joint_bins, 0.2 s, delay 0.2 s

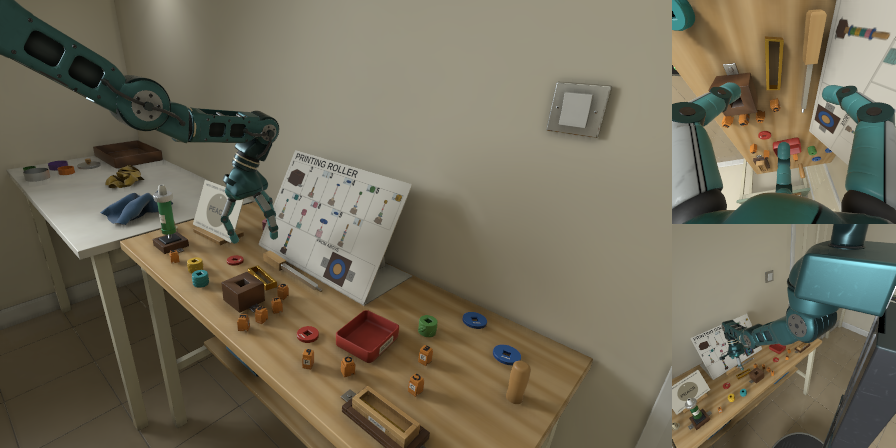R joints 19 46 35 8 -107 34, 541 -179 922, 5 -26 -96, 65 -73 23, 103, tips 0 -64 153, 50 29 153, -50 29 153. Torso joints 813. Base. Camera -165 -779 1351, 80 44 -41, 49 -87 2

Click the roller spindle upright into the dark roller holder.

130 125 139 140 148 182 123 128 132 128 123 125 128 133 125 128 128 128 128 128
